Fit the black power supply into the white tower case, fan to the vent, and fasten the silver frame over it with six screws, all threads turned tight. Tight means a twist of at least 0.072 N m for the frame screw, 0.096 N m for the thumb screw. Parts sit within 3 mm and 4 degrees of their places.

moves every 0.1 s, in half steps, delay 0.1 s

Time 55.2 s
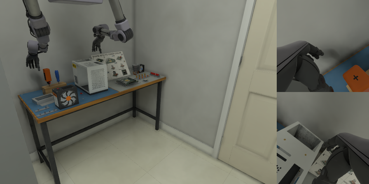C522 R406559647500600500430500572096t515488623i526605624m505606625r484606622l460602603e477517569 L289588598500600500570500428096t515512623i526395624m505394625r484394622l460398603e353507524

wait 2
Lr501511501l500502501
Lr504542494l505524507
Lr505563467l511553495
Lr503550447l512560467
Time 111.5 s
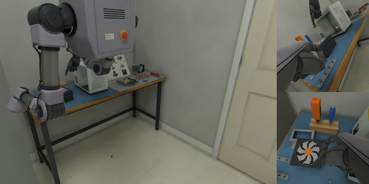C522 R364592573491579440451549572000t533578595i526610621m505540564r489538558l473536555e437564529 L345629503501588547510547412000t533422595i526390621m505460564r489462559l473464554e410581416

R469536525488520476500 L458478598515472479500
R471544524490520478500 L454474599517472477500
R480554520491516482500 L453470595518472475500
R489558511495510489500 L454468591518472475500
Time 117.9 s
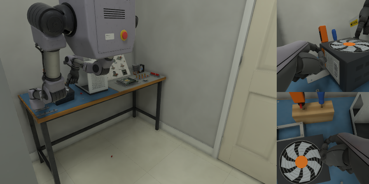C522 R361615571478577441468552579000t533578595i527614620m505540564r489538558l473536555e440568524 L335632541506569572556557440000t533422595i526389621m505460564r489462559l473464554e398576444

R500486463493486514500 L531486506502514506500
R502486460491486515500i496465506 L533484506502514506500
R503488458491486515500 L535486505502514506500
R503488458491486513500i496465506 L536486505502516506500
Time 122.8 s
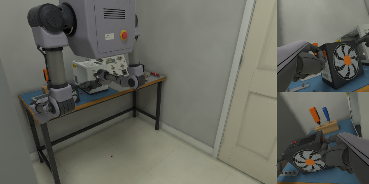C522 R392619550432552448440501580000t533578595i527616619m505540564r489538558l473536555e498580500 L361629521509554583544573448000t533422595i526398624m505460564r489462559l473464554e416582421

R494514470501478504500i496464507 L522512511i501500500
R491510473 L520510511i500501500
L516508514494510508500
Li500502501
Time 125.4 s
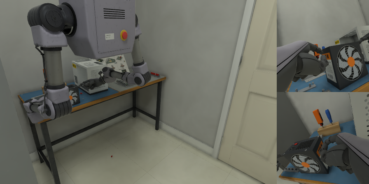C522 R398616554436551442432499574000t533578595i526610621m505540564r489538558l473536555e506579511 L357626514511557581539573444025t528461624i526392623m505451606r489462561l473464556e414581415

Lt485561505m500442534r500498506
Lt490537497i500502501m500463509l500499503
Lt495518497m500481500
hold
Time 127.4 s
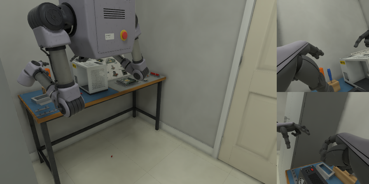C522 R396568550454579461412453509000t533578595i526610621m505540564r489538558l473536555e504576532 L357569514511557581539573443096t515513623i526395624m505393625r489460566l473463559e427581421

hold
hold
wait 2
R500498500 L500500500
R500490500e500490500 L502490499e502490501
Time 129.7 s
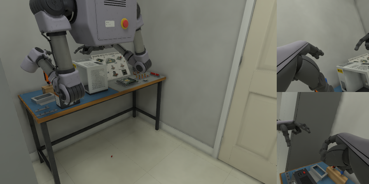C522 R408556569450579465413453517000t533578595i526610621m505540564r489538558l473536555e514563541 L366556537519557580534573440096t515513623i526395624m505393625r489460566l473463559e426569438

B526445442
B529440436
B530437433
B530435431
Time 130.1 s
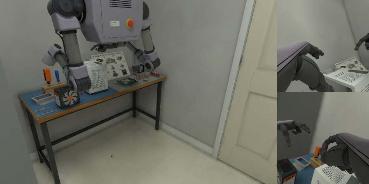C522 R430556598445579473417453530000t533578595i526610621m505540564r489538558l473536555e534563556 L384556573531557576524573436096t515513623i526395624m505393625r489460566l473463559e429569470

B530435431
B529439435
B527443439
B525447443
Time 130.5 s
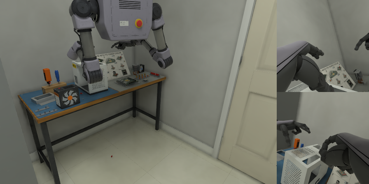C522 R468556632441579485425453547000t533578595i526610621m505540564r489538558l473536555e558563567 L418556617546557568510573432096t515513623i526395624m505393625r489460566l473463559e438569503

B522453450
B519462460
B515471468
B510481479
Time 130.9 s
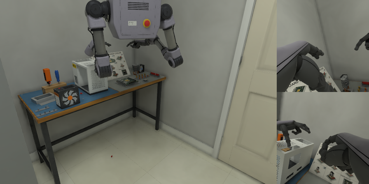C522 R495556648439579493432453556000t533578595i526610621m505540564r489538558l473536555e575563572 L443556639554557561501573431096t515513623i526395624m505393625r489460566l473463559e448569523

B505491489
hold
hold
hold
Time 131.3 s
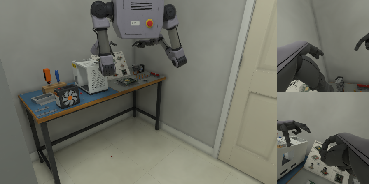C522 R498556649439579494433453557000t533578595i526610621m505540564r489538558l473536555e577563573 L446556642556557560500573431096t515513623i526395624m505393625r489460566l473463559e450569526

hold
hold
hold
L493492498501506504500
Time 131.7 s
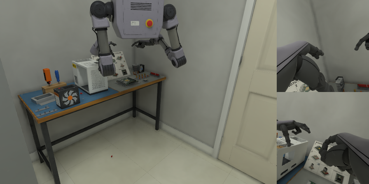C522 R498556649439579494433453557000t533578595i526610621m505540564r489538558l473536555e577563573 L446556642556557560500573431096t515513623i526395624m505393625r489460566l473463559e449569526

L486484493503516510500
L466486474504526515500
L450496453503532518500
L437510434504536522500
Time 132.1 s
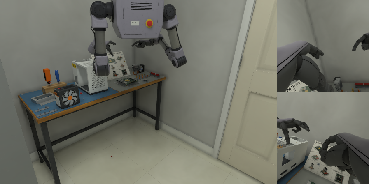C522 R498556649439579494433453557000t533578595i526610621m505540564r489538558l473536555e577563573 L440554636559562552482573434096t515513623i526395624m505393625r489460566l473463559e426567522

L433520427506540523500
L429526421504542524500
L424530417504544524500
L422532415504546524500
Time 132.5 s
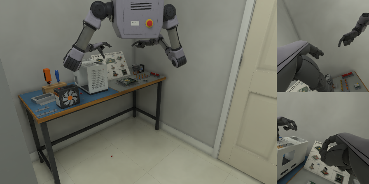C522 R498556649439579494433453557000t533578595i526610621m505540564r489538558l473536555e577563573 L426560620560571537452569446096t515513623i526395624m505393625r489460566l473463559e386546510

L424534415505546526500
L426536416505548526500
L428540416505548528500
L428542416505548528500
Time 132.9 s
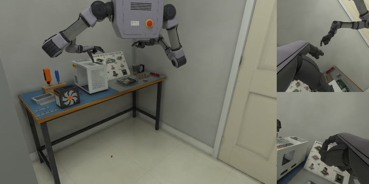C522 R498556649439579494433453557000t533578595i526610621m505540564r489538558l473536555e577563573 L413566604557579523429561465096t515513623i526395624m505393625r489460566l473463559e372529508

L428544416503548528500
L428544416503550528500
L430546415503550528500
L429548413503548528500
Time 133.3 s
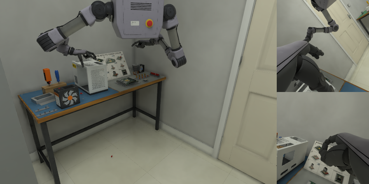C522 R498556649439579494433453557000t533578595i526610621m505540564r489538558l473536555e577563573 L396576584544590508410544499096t515513623i526395624m505393625r489460566l473463559e368523508

L429550413503546528500
L432550415503546526500
L432550417503546526500
L432552415503546528500
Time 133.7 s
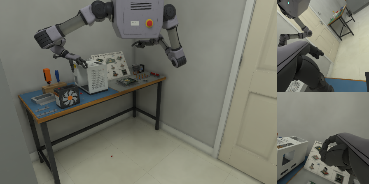C522 R498556649439579494433453557000t533578595i526610621m505540564r489538558l473536555e577563573 L381586566528596499408527529096t515513623i526395624m505393625r489460566l473463559e367520505

L434554416503546528500
L443554424503542526500
L452552436502538524500
L468540459502528516500
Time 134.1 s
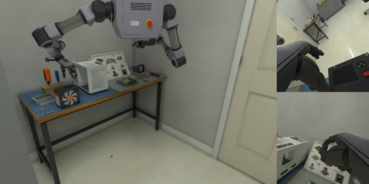C522 R498556649439579494433453557000t533578595i526610621m505540564r489538558l473536555e577563573 L370595552512599497416512553096t515513623i526395624m505393625r489460566l473463559e368518501

L484530477501516510500
L493522489500508506500
L498514494
L499508498
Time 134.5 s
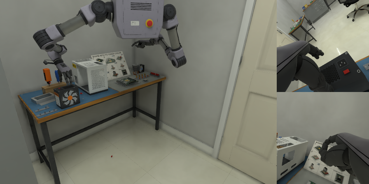C522 R498556649439579494433453557000t533578595i526610621m505540564r489538558l473536555e577563573 L366601548505600496422506562096t515513623i526395624m505393625r489460566l473463559e370522499

hold
hold
hold
L503512495500508500500
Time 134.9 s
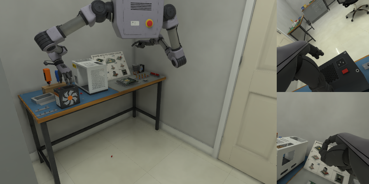C522 R498556649439579494433453557000t533578595i526610621m505540564r489538558l473536555e577563573 L366602548505600496422506562096t515513623i526395624m505393625r489460566l473463559e371523499

L504526493500514500500
L505538495500514500500
L501542498501508502500
L500540500
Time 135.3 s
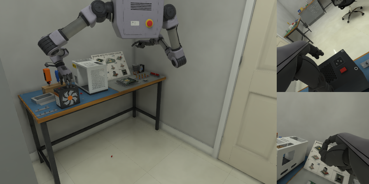C522 R498556649439579494433453557000t533578595i526610621m505540564r489538558l473536555e577563573 L366608547505600496427506568096t515513623i526395624m505393625r489460566l473463559e378533500

L500532500
L502518499
hold
hold
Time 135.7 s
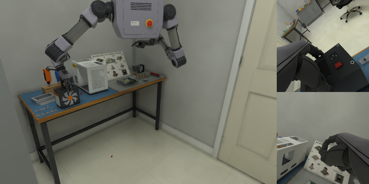C522 R498556649439579494433453557000t533578595i526610621m505540564r489538558l473536555e577563573 L367613547504600496427506568096t515513623i526395624m505393625r489460566l473463559e382538501

L498500501
hold
Lt500495502i500502501m500502500
Lt500491502i500505501m500505500
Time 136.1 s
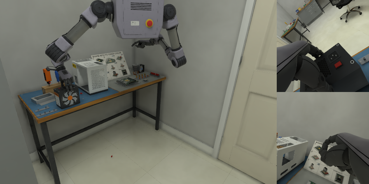C522 R498556649439579494433453557000t533578595i526610621m505540564r489538558l473536555e577563573 L366613547504600496427505568096t515512623i526395625m505394625r489460566l473463559e382538501

hold
Lt499500500i500505500m500505500
Li500501500m500505500
Lm500505500
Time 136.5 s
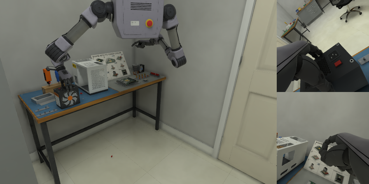C522 R498556649439579494433453557000t533578595i526610621m505540564r489538558l473536555e577563573 L366613547504600496427505568092t515508624i525400625m505401625r489460566l473463559e382538501

Li500498500m500505500
Lm500505500
L500500500t500498501i500502501m500501500
Lt501480503i499511502m500508500r500499499l500500499
Lt501461502i499520502m500517499r500500497l500500497
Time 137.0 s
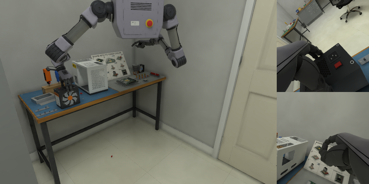C522 R498556649439579494433453557000t533578595i526610621m505540564r489538558l473536555e577563573 L367613547504600496427505568087t515505625i525401626m505404625r489460566l473463559e382538501

Lt502449497i498525501m500525497
Lt502455496i498524501m500527496r500500497l500500497
Lt503455495i498524501m500528496r500500497l500500498
Li498524501r500500497l500500498
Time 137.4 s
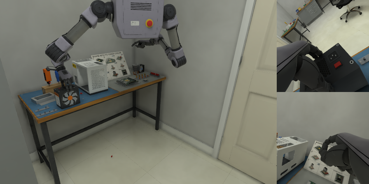C522 R498556649439579494433453557000t533578595i526610621m505540564r489538558l473536555e577563573 L366613547504600496427505568080t514499626i525404626m505404625r489460562l473463556e382538501

Li498524501m500527496r500500497l500500498
hold
Li498523501r500499497l500499498
L500494500
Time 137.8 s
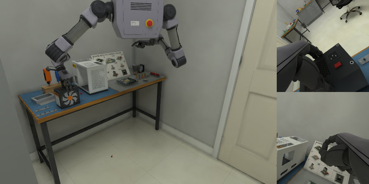C522 R498556649439579494433453557000t533578595i526610621m505540564r489538558l473536555e577563573 L366613547504600496427506568080t514500626i525405626m505405625r488459558l473462553e382538501

L500488500
L500482500i499522501r500499499l500499499
L498478501
L496480501
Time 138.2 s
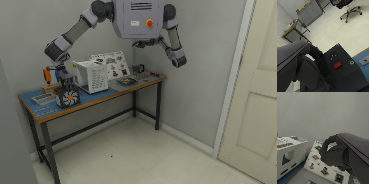C522 R498556649439579494433453557000t533578595i526610621m505540564r489538558l473536555e577564573 L367611546504600496427505568080t514500626i525405626m505406626r488458556l473461552e380536500

L496478501r500499499l500499499
hold
hold
L495490505500498500500
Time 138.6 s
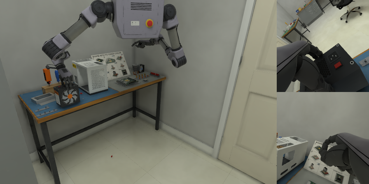C522 R498556649439579494433453557000t533578595i526610621m505540564r489538558l473536555e577563573 L367609546504600496427505568080t514500626i525405626m505406626r488457556l472460551e379534500

L494484510500496500500
L492476517500492500500
L491468521500490500500
L489460530500484500500
